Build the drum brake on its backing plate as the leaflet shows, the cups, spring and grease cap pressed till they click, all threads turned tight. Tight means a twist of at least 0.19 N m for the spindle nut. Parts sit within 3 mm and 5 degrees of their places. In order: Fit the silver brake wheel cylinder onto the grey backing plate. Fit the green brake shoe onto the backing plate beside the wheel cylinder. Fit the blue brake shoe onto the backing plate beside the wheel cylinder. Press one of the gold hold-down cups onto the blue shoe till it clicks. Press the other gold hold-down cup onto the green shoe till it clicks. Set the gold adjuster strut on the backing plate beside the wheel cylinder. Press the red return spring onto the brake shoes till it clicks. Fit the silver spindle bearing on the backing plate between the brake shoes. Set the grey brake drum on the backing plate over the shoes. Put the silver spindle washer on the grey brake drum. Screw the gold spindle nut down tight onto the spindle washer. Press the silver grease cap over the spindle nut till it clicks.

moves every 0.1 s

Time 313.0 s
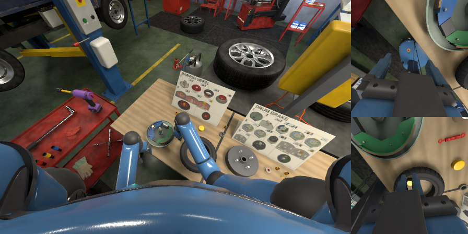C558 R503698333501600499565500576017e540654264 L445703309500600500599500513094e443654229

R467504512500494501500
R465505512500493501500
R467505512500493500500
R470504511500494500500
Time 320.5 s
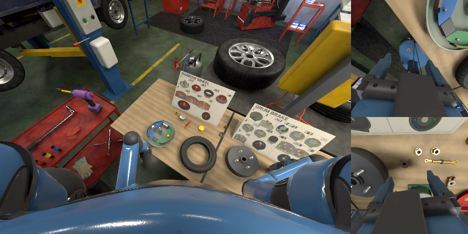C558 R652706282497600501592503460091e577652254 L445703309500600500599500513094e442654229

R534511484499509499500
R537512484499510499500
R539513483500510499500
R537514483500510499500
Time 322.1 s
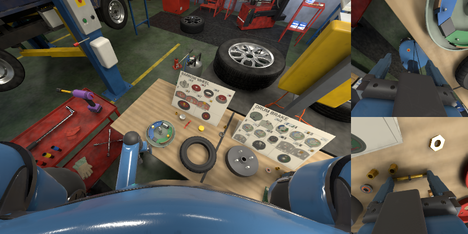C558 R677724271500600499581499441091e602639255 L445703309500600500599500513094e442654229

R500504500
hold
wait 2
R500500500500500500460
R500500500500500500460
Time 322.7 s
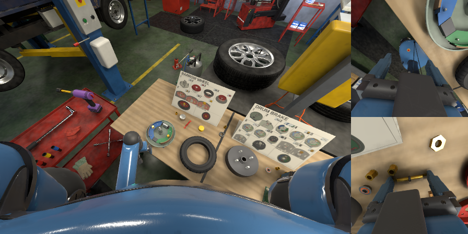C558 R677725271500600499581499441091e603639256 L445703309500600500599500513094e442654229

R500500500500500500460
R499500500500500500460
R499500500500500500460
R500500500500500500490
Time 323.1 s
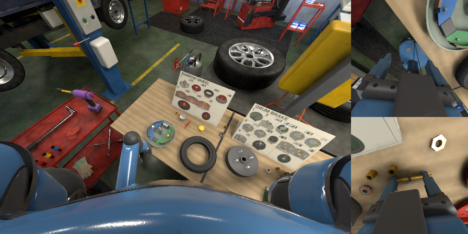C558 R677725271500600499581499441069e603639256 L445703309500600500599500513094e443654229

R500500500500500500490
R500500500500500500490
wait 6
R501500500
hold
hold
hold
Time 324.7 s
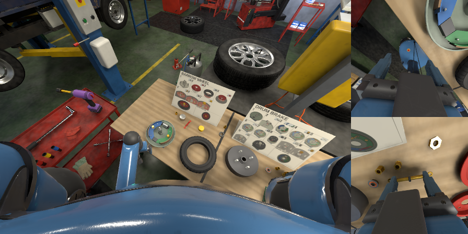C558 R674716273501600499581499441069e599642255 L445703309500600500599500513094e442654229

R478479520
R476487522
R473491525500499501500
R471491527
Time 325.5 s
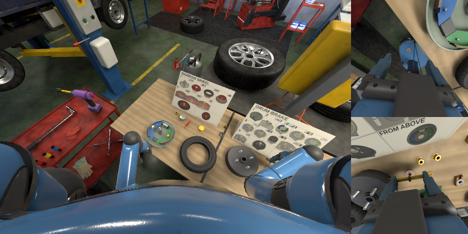C558 R650706295501600499581499442069e580650258 L445703309500600500599500513094e442654229

R465492526501499500500
R469494522
R469495521
R467495521
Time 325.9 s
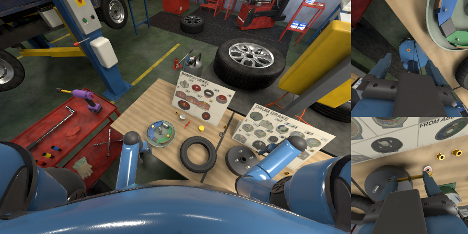C558 R635703305501600500582499443069e571653258 L445703309500600500599500513094e442654229

R468496519500499501500
R470496518
R466496520
R459496521
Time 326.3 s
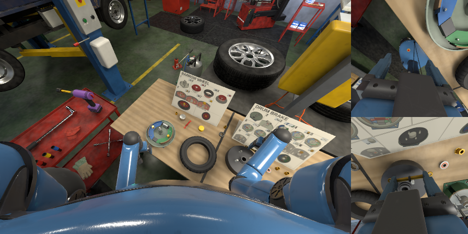C558 R620702313500600500582499443069e565654258 L445703309500600500599500513094e442654229

R456496522
R456496522
R461496518500499501500
R467496515
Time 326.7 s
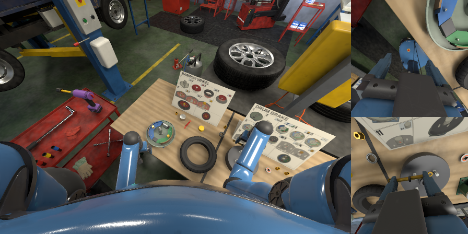C558 R602700322500600499583499444069e559655256 L445703309500600500599500513094e443654229

R467496515
R464496516
R465496516
R467496515
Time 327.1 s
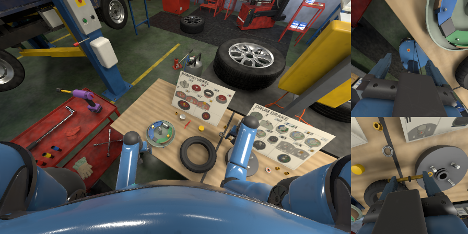C558 R587698329500600499583499444069e556655257 L445703309500600500599500513094e442654229

R463495516
R458494518500499500500
R460495516
R465496513
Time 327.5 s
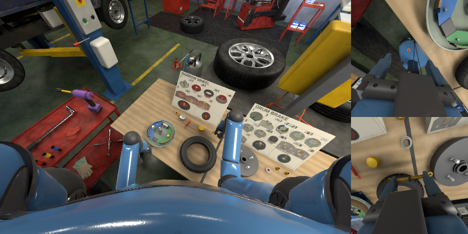C558 R569696336501600499583499445069e554655259 L445703309500600500599500513094e443654229

R465496513
R463495514
R465496513
R467497511500499501500
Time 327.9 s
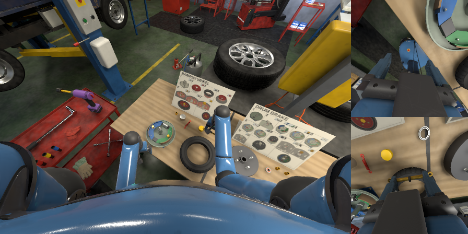C558 R554695341501600499583499445069e552654263 L445703309500600500599500513094e442654229

R462497512
R455497514
R450498514
R448499514
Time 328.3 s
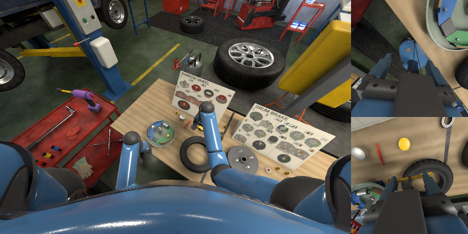C558 R533694347500600499584499445069e547653270 L445703309500600500599500513094e442654229

R448501513501499501500
R450502511
R457502508
R464502506
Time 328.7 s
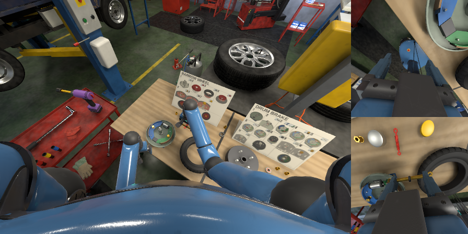C558 R513695352500600500584500446069e540650277 L445703309500600500599500513094e443654229

R464503506
R461504506
R463505506
R466505505
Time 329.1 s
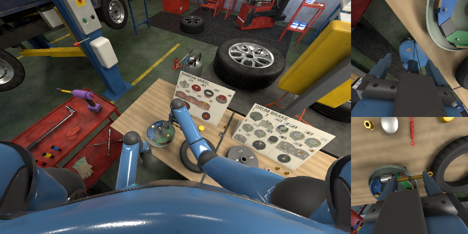C558 R497697354500600500584500446069e533646282 L445703309500600500599500513094e443654229

R464505505500499501500
R462505505
R464505504
R467505503500500500500
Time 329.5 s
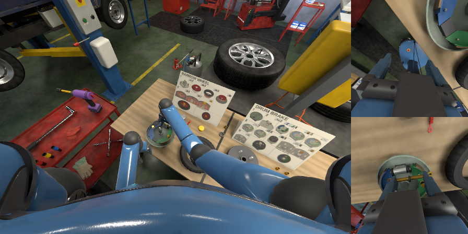C558 R481700356500600499585500447069e524641288 L445703309500600500599500513094e443654229

R474504503
R480502503
R490501501
hold
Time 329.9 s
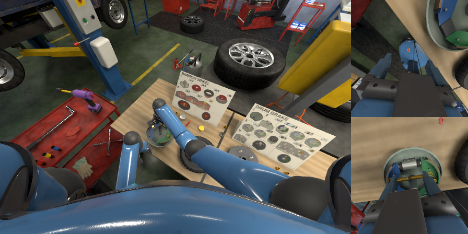C558 R474701357500600499585500447069e519636291 L445703309500600500599500513094e443654229

hold
R500499500
R500500500
R502505500500499499500
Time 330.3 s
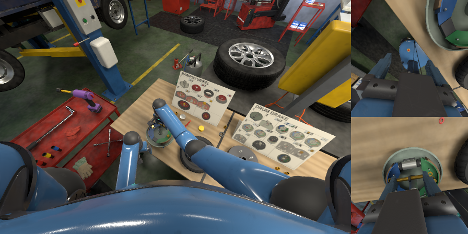C558 R474701357500600499585500447069e519636291 L445703309500600500599500513094e442654229

R504510499
R503511499
R502509499
R501508500
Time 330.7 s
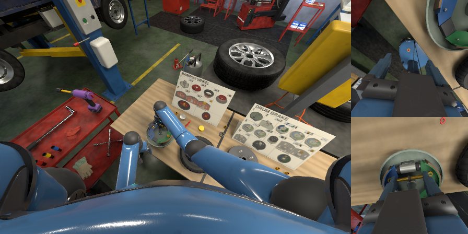C558 R475706357500600499585499447069e519636291 L445703309500600500599500513094e443654229

R500509500
R500505500
R500501500
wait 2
R500500500500500500510
R500500500500500500506
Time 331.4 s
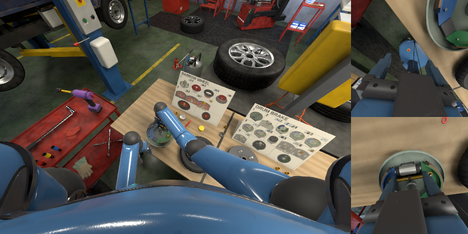C558 R475708357500600499585499447069e519636292 L445703309500600500599500513094e443654229

hold
hold
hold
hold
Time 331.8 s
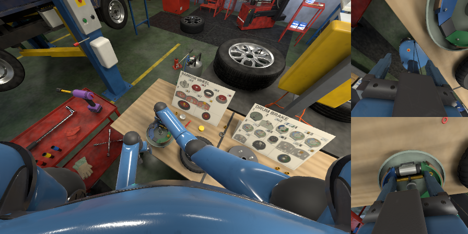C558 R475708357500600499585499447075e519636292 L445703309500600500599500513094e443654229

hold
hold
R500498499 L498500500500499500500
R500489500 L489500498500495500500
R502481501 L480499496500490500500
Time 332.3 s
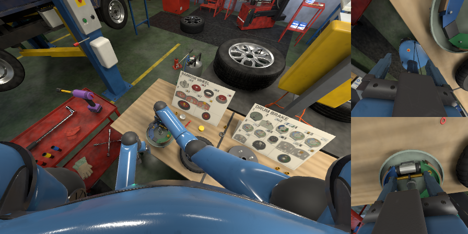C558 R475705357500600499585499447075e519636291 L441703308500600500598499519094e443654229

R514480505501501501500 L473499495500487500500
R528484510501502501460 L470500495500486500500
R536491513500503501460 L472500496500486500500
R537498514500503500460 L475500496500487501500
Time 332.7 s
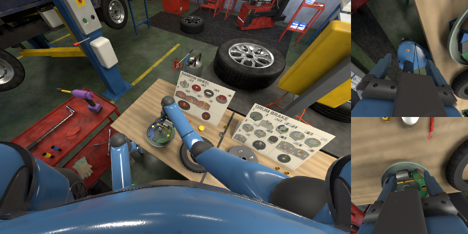C558 R487699362499600500583501445071e525639291 L429703306501600501592499539094e447654229

R533505512500503500500 L479500497500490501500
R528510511500503499469 L483500497500493501500
R530517511500503499500 L490500498500496501500
R534521512500503499500 L497500499500498500500
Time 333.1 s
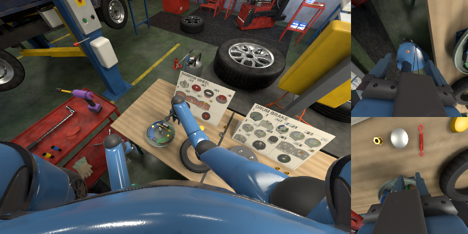C558 R501705367499600500581500441033e531640292 L423703305500600501588499547094e449654230

R533520511500503500500 L500499500
R529517510500502500500
R526515510500502500500
R524513510 L500500500
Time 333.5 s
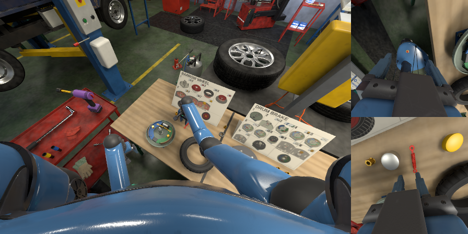C558 R513713371499600500579500438033e535639296 L423703305500600501588499548094e449654230

R520510507501501500500
R514507505501501500500
R508504502
hold
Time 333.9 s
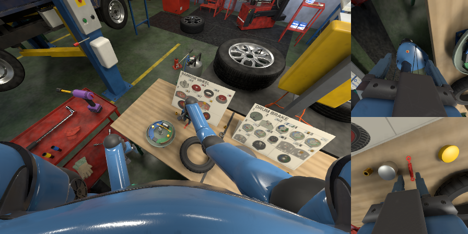C558 R519716373499600500578501437033e538638298 L423703305501600501588499548094e449654230

hold
hold
R502508500
R504516500499500499500
R503517500
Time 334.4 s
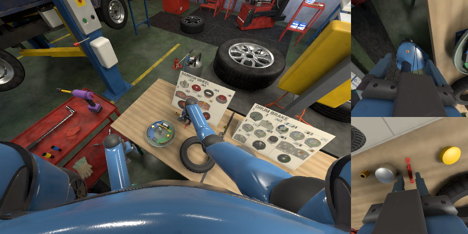C558 R520719373500600500578500438033e538637299 L423703305501600501588499548094e449654230

R501515501
R501512500
R500509500
R500505499
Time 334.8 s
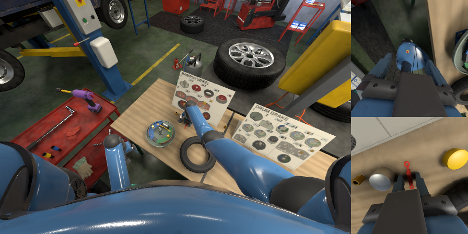C558 R520725373500600499578500437033e537634302 L423703305500600501588499548094e449654230

hold
R500500500500500500467
R500500500
hold
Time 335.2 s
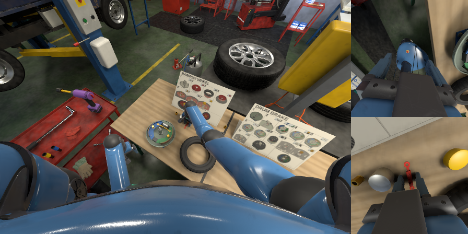C558 R520725373500600499578500437033e537634303 L423703305501600501588499548094e449654230

hold
hold
hold
hold
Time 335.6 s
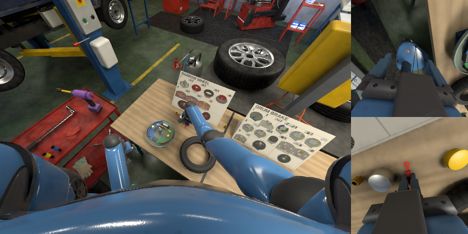C558 R520725373500600499578500437010e537634303 L423703305501600501588499548094e449654230

hold
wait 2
R500490500
R499479499
R496473490500496500500
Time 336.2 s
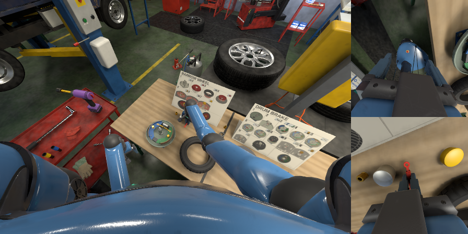C558 R520719373500600500579500438010e538636299 L423703305501600501588499548094e449654230

R492472479500491500500
R487477468500487500500
R484484462500485500500
R485489464499485500500
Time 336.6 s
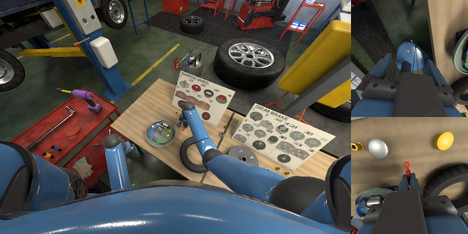C558 R514710359500600501589500455010e538646285 L423703305501600501588499548094e449654230

R486491469499487500500
R483490469499486500500
R481488465499483500500
R480488465499483500500
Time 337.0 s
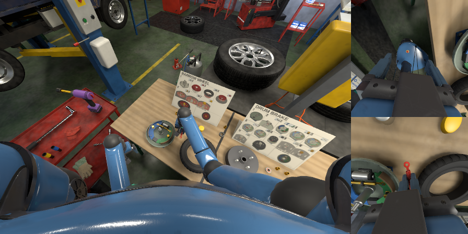C558 R507705344500600500597500477010e539651273 L423703305501600501588499548094e449654230

R480489468500484500500
R480490472500485500500
R479491474499485500500
R478492477499484500500
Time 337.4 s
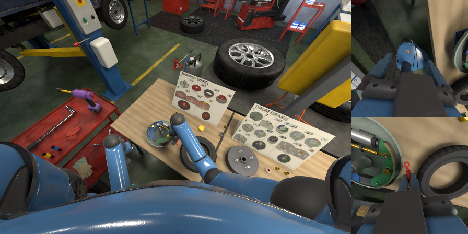C558 R498701332500600500600500500010e539653265 L423703305500600501588499548094e449654230

R478492479499484500500
R478493482499483500500
R477495485500483500500
R477496490500483501500
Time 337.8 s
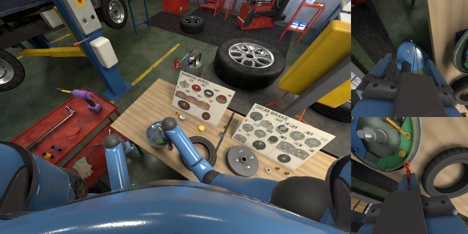C558 R488698325501600500597499526010e536653263 L423703305500600501588499548094e449654230

R477497493500482501500
R477498497499482500500
R477500501499483500500
R478501506500482501500
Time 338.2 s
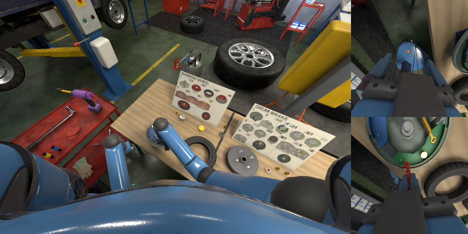C558 R477698324501600499586500551010e531651266 L423703305500600501588499548094e449654230

R478502509500482501500
R478503511500483500500
R478504514500483500500
R478504516500483500500
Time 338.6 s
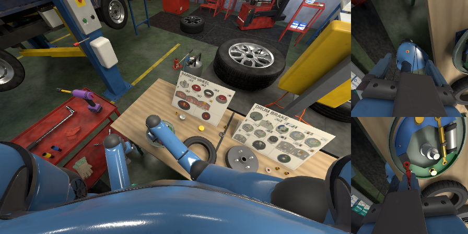C558 R468700330501600499569500572010e524648272 L423703305500600501588499548094e449654230

R479504518501483501500
R482504516501485501500
R486503512500489500500
R492501506500494500500
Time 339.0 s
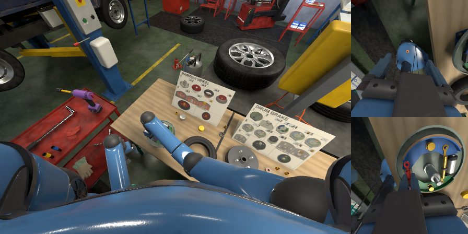C558 R460702336501600499553500585010e517642279 L423703305500600501588499548094e449654230

hold
hold
hold
hold
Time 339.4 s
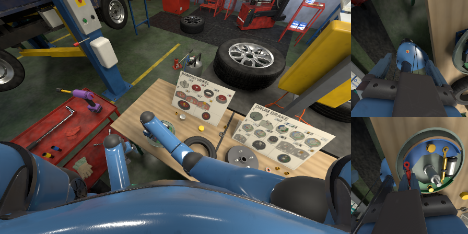C558 R460702336501600499553500585010e516642280 L423703305500600501588499548094e449654230

R503505500501501500500
R505510500
R504511499
R502508499
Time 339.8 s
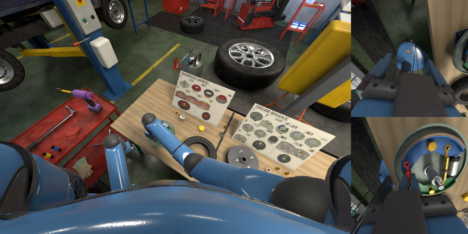C558 R462706336501600500553500585010e517643279 L423703305501600501588499548094e449654230

R501508500
R500509500
R500509500
R500508500
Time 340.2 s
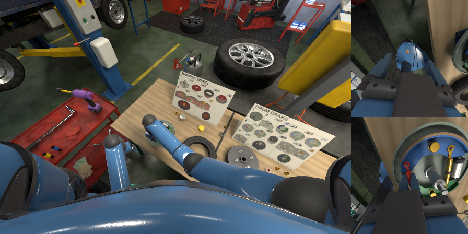C558 R462708336501600500553500585010e517642279 L423703305500600501588499548094e449654230

R501510500
R501513500
hold
hold
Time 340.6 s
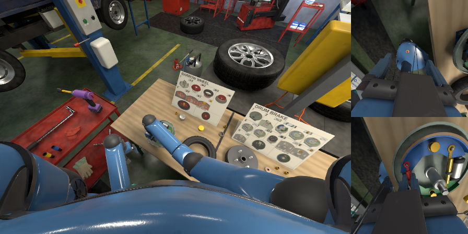C558 R461709337500600500553499585010e516642281 L423703306500600501588499548094e449654231

R501509500
R501505500
R501502500
R501498500
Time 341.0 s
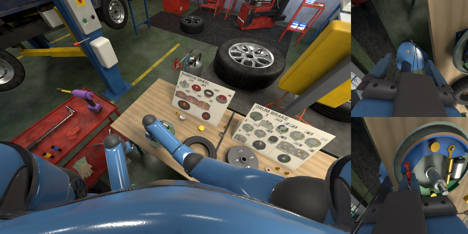C558 R462708336500600500553500585010e517642279 L423703305501600501588499548094e449654230

hold
hold
hold
R500499500500500500512
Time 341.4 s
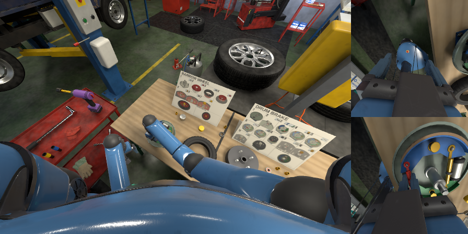C558 R462708336500600500553500585010e517643279 L423703305501600501588499548094e449654230

hold
hold
R501498500
R501489500
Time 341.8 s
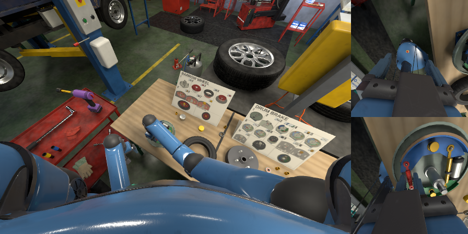C558 R462707336500600500553500585022e517643279 L423703305501600501588499548094e449654230

R503480498500501500500
R518479493501504500500
R535484487501507499539
R540491486501508499500
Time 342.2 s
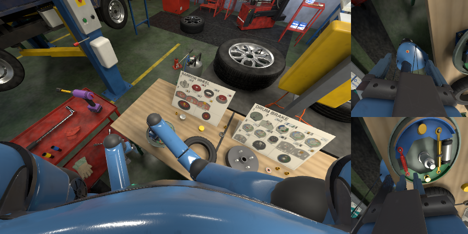C558 R472699332501600502559498580022e524647274 L423703305501600501588499548094e450654230

R539497488501507500500
R539502492500507500500
R538505495499507499500
R535507497499507499500
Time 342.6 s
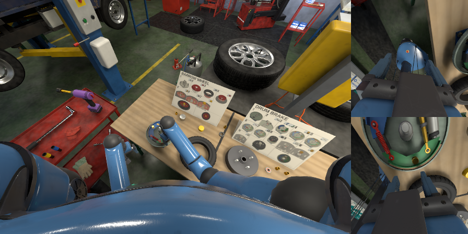C558 R488700329501600501568498573061e534652266 L423703305501600501588499548094e449654230

R533508499500506500500
R537509501500506500500
R542510502499508500500
R542509503499508500500
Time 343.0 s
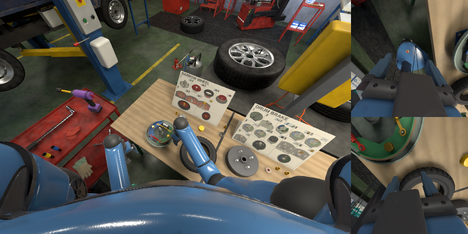C558 R505704330500600501575500566061e542654260 L423703305501600501588499548094e449654230

R539507504499508500500
R538503505499508500500
R538499505499508500500
R541496505500509500500
